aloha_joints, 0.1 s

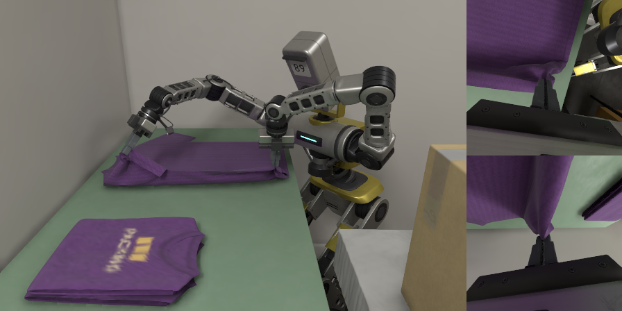R joints 127 34 -125 66 -79 54 39, 672 -284 940, 67 -2 -74, 13 99 9, 4. L joints 149 18 -119 114 -24 62 -65, 274 0 882, -16 -19 -97, -77 64 0, 3. Torso joints 175. Base. Camera 1060 813 1371, -56 -74 -38, -79 61 -2
[2.603, 0.307, -2.081, 1.991, -0.415, 1.089, -1.134, 0.03, 2.215, 0.599, -2.179, 1.156, -1.377, 0.946, 0.683, 0.03, 0.175, 0.000, 0.000, 0.000]

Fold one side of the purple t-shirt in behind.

[2.629, 0.264, -2.045, 1.983, -0.394, 1.089, -1.094, 0.01, 2.256, 0.714, -2.146, 1.256, -1.424, 0.972, 0.684, 0.00, 0.174, 0.000, 0.000, 0.000]
